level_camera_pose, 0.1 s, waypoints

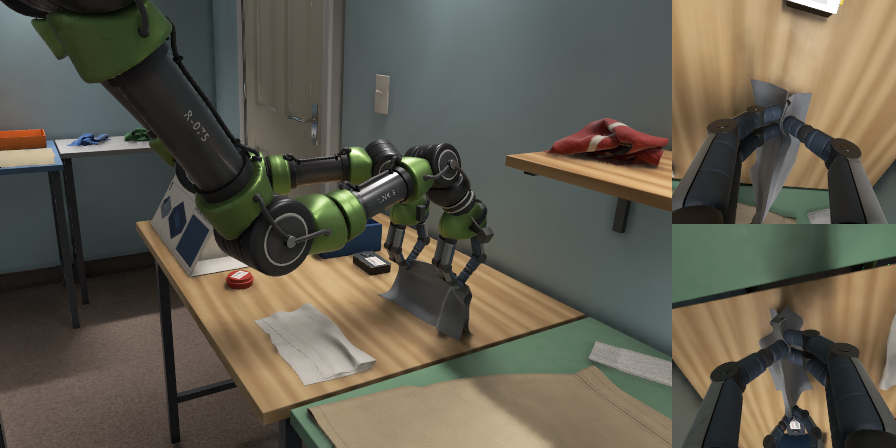R 239 423 962, 4 100 2, -92 5 -40, 0, tips 0 -4 141, 12 8 144, -12 8 144. L 166 456 1133, 2 100 1, 84 -3 54, 0, tips 0 7 142, 12 -10 145, -12 -10 145. Base. Camera 537, 1 32 95, 100 -3 0
R560606490504600502408505460000t500500500i500500500m500500500 L541614533502600501584497554000t500500500i500500500m500500500 B500500500

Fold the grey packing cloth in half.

R559601491507600503409507460000t500514492i500487494m500487494 L540611533500600500585500553000t500485493i500514494m500514494 B500499500
